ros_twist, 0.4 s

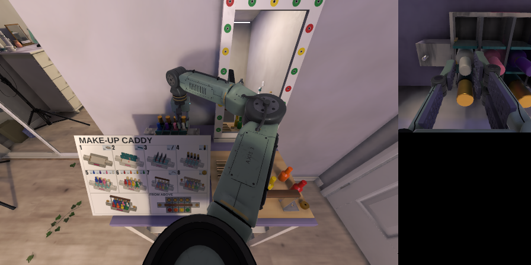R 780 88 96, 0 -1 -100, 0 100 -1, 26. Base. Camera 238 0 554, 72 0 -70, 1 -100 0

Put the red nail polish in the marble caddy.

twist: {linear: {x: -0.036, y: -0.052, z: 0.128}, angular: {x: 0.00, y: 0.00, z: 0.00}}
gripper: {position: 0.026}
cmd_vel: {linear: {x: 0.000, y: 0.000}, angular: {z: 0.000}}
